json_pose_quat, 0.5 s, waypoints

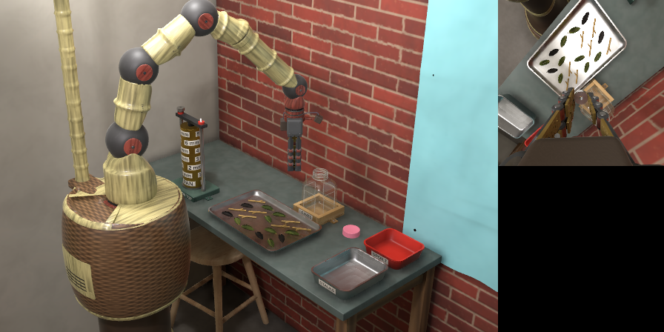R 576 -181 991, 2 -1 -100, 71 70 0, 27. Base. Camera -989 -1632 2046, 61 65 -45, 73 -68 0
{"arm": {"position": [0.576, -0.181, 0.991], "rotation": [0.009, 0.385, 0.923, -0.002], "gripper": 0.027}, "base": [0.000, 0.000, 0.000]}

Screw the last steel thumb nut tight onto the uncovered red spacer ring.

{"arm": {"position": [0.526, -0.016, 1.066], "rotation": [0.000, 0.202, 0.979, 0.000], "gripper": 0.018}}
